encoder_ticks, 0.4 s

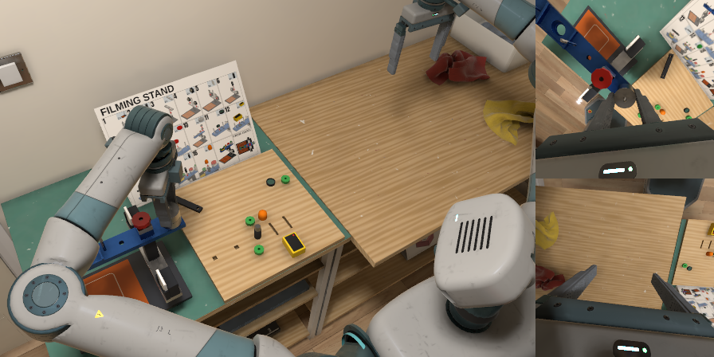R joints 123 40 -108 64 -70 104 -158, 682 -399 348, 0 0 -100, 0 100 0, 128. L joints 116 53 -100 103 107 -97 -71, 573 329 243, 0 0 -100, 86 -51 0, 46. Torso joints 620. Camera -92 431 1123, 57 -30 -76, -44 -90 2
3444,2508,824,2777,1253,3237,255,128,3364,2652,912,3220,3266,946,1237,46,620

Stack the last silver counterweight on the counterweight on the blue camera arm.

3443,2508,824,2776,1253,3237,255,128,3363,2653,912,3220,3266,947,1237,60,620
